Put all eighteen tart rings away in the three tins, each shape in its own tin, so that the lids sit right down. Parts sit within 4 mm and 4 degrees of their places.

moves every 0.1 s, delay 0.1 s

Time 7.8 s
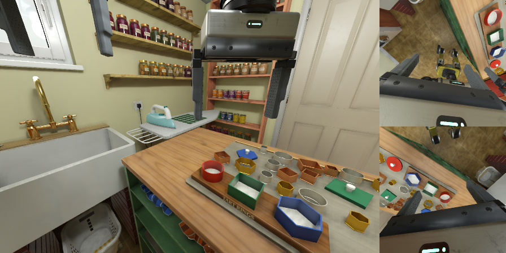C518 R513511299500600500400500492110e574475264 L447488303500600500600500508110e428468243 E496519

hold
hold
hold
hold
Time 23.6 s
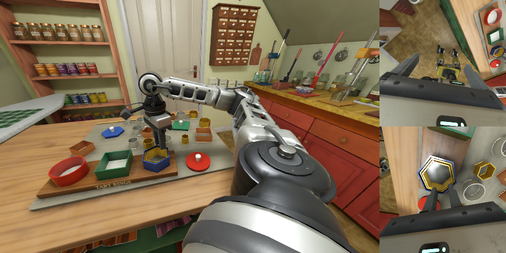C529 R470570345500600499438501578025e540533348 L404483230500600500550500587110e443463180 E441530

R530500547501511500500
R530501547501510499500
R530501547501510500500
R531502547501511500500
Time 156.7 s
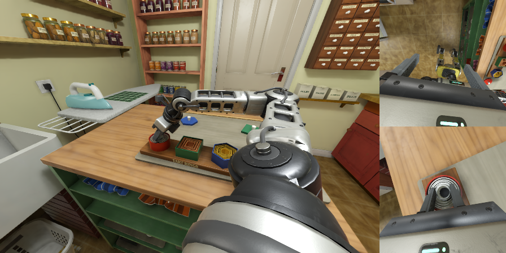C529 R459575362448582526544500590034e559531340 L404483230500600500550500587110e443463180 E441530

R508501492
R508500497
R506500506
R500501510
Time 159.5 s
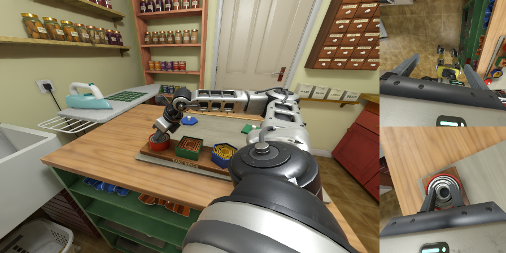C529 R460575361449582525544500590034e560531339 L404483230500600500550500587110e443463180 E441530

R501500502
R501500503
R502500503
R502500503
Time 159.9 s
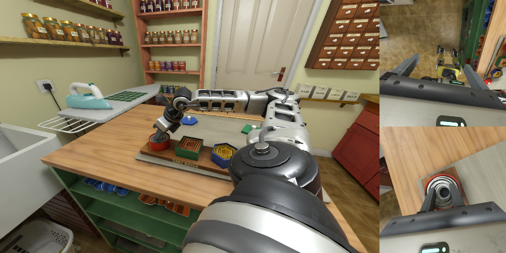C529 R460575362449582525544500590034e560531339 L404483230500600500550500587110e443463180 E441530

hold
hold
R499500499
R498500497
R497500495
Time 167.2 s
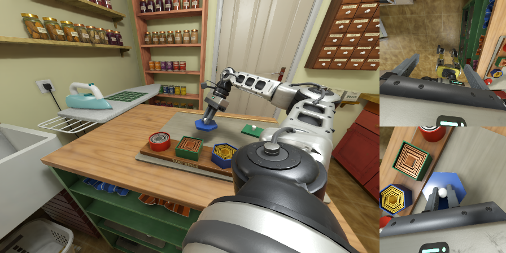C529 R512566375458589480456499590020e575527327 L404483230500600500550500587110e443463180 E441530

R516498459499480500500
R516499458499480500500e515500481
R516499458500480500500e514502481
R516499459500480500500
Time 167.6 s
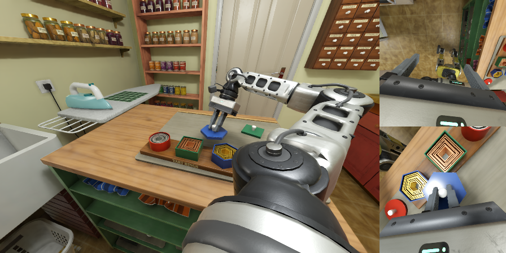C529 R519566359465588470434500575020e580526320 L404483230500600500550500587110e443463180 E441530

R515500462499481500500
R513502467499484500500
R508507480500490500500
R503512493
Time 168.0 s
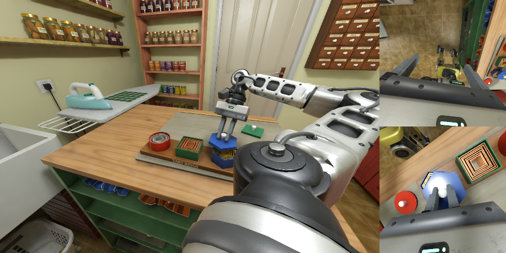C529 R525566344474589462417500556020e586526312 L404483230500600500550500587110e443463180 E441530

R500509500
hold
R500500500
hold
R500500499
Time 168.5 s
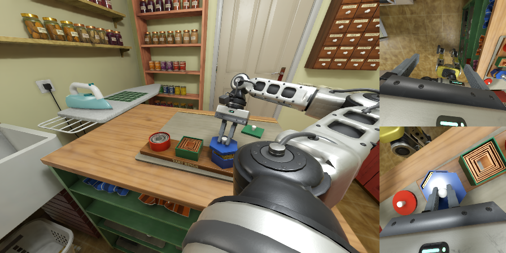C529 R525569344474589461417500555020e587526311 L404483230500600500550500587110e443463180 E441530

R501498493
R502497486
R502498486
R501501491
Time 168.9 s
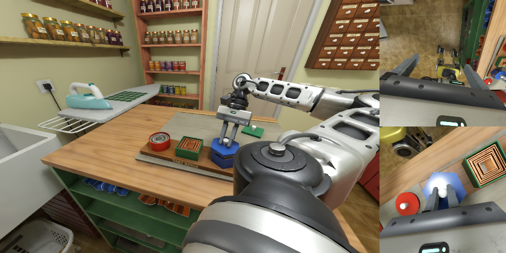C529 R526569340474589462417500555020e588526308 L404483230500600500550500587110e443463180 E441530

R500504496499500500500
R500506499
R500507500
R500508500
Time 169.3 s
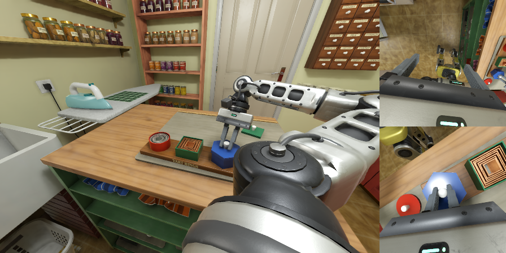C529 R526571338474588461417500555020e589526306 L404483230500600500550500587110e443463180 E441530

R500507500
R500505501
hold
hold
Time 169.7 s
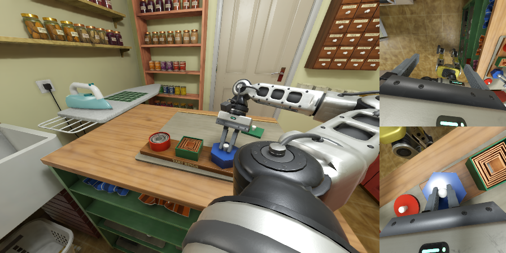C529 R526573338474588461417500555020e589526307 L404483230500600500550500587110e443463180 E441530

hold
R500502500500500500512
hold
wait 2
R500498500
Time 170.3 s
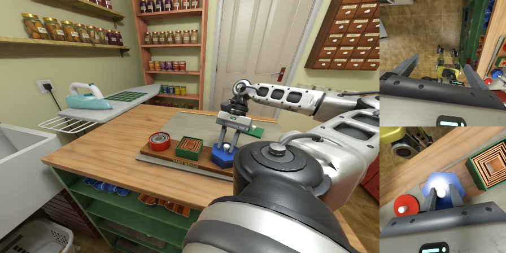C529 R526573338474588461417500555032e589526307 L404483230500600500550500587110e443463180 E441530

R500481500
R499465501501498500500e498498504
R490472504505494500500e494502513
R480490509508489500538e490503521
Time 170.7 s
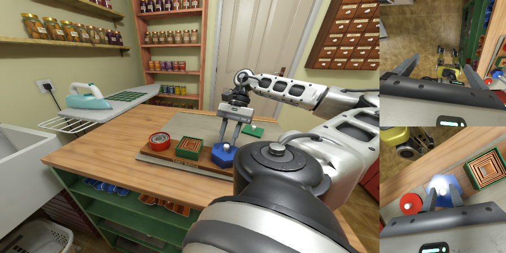C529 R524563339476590463414498552032e587526309 L404483230500600500550500587110e443463180 E441530

R474499513510486500500
R473500514510484500500
R473500513510483499500
R472501514510484499500
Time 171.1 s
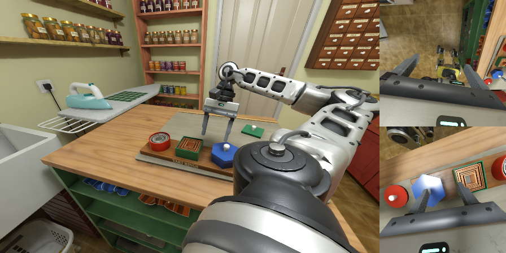C529 R513563344484595472405493530070e580527321 L404483230500600500550500587110e443463180 E441530

R472502514510484499500
R472503514510483498500
R472504513510483497500
R473504513509483497500
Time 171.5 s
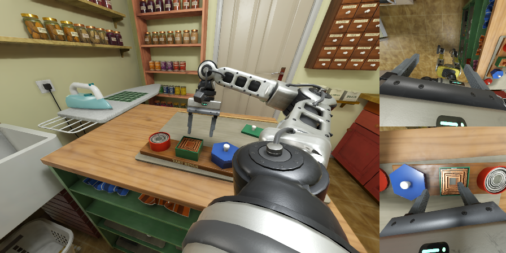C529 R500564350493598483400493504070e569529333 L404483230500600500550500587110e443463180 E441530

R473503514508483497500
R473503514508483496500
R472504513508483496500
R472504513507482495500
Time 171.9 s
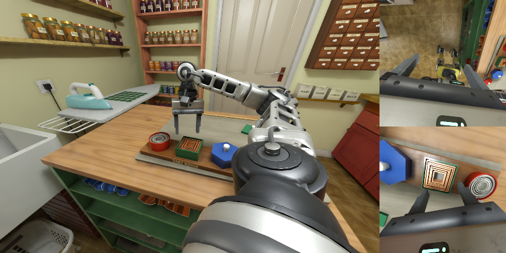C529 R488566356501600494403499478070e555532342 L404483230500600500550500587110e443463180 E441530

R473504513507482494500
R473505513507483494500
R473505513506483494500
R474505513505483493500e466503509
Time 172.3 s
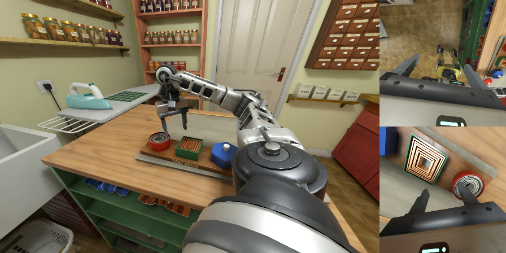C529 R478567361509600504411510456070e542536347 L404483230500600500550500587110e443463180 E441530

R476505512505485494500e470499506
R480504510505487495500e476497504
R488503506503492497500
hold
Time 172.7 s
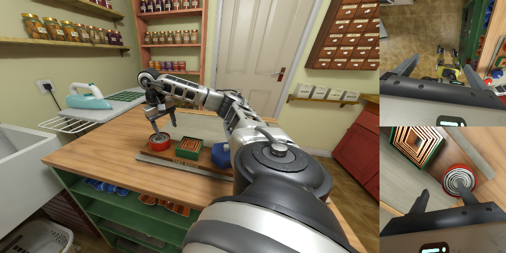C529 R468569365516598513424521439070e528536350 L404484230500600500550500587110e443463180 E441530

R500500500500500500500
hold
hold
hold
R500508500
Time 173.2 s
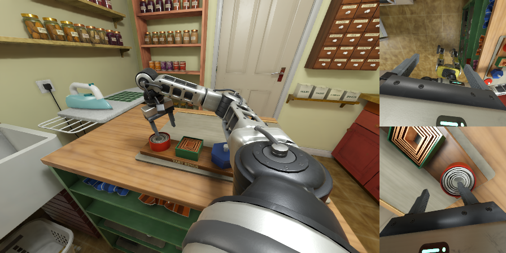C529 R468569365516598513424521439070e528536350 L404483230500600500550500587110e443463180 E441530

R501515500
R501515500
R501511501
R504505504
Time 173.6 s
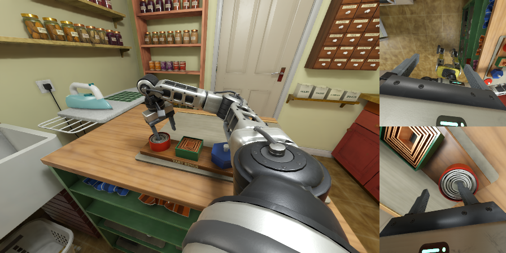C529 R468575365516598513424521439070e529537350 L404483230500600500550500587110e443463180 E441530

R507502507
R505500506
hold
R498499498
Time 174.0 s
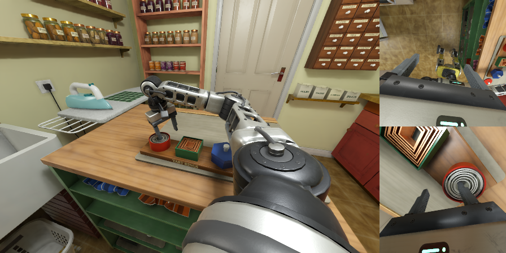C529 R470576368516598513424521439070e531537349 L404483230500600500550500587110e443463180 E441530

R496496495
R496487495
R498480498
R500485500
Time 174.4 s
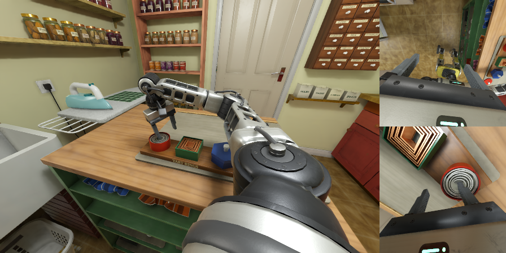C529 R469572366516598513424521439070e529537350 L404483230500600500550500587110e443463180 E441530

Re501494501
hold
hold
hold
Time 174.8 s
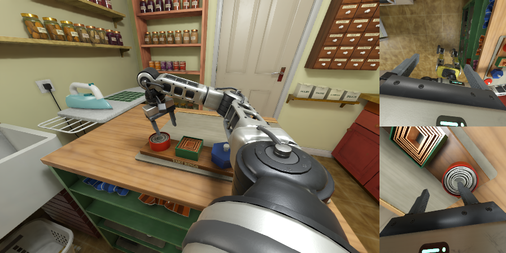C529 R469569366516598513424521439070e529535350 L404483230500600500550500587110e443463180 E441530

R500486500e499491500 Le501500500
R500475500e499480499
R500480500e500482499
R500493500e499495500
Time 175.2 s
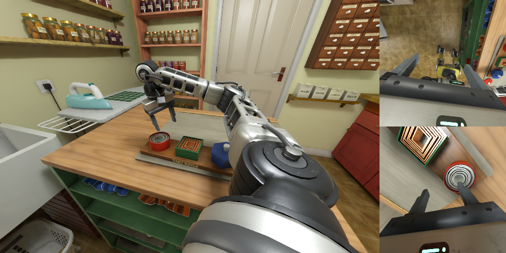C529 R469562366516598513424521439070e529529350 L404483230500600500550500587110e443463180 E441530

hold
hold
B500500499
B500500491
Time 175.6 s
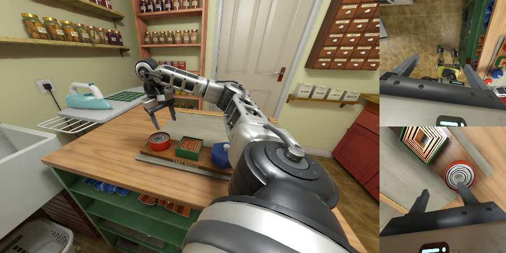C529 R469562366516598513424521439070e528529350 L404483230500600500550500587110e443463180 E441530

B500500476
R501500501 B500500458
R502500501 L501500502 B500500445
B500500436
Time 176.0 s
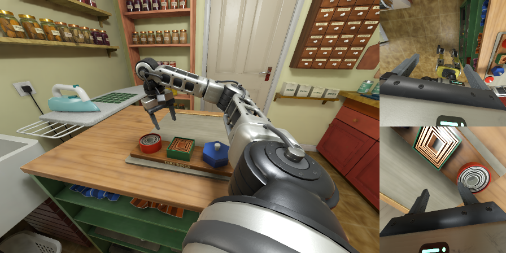C529 R469562366516598513424521439070e526529350 L404483230500600500550500587110e444463179 E441530

R501500500 B500500433
B500500434
R500500500500501500500 B500500441
B500500453
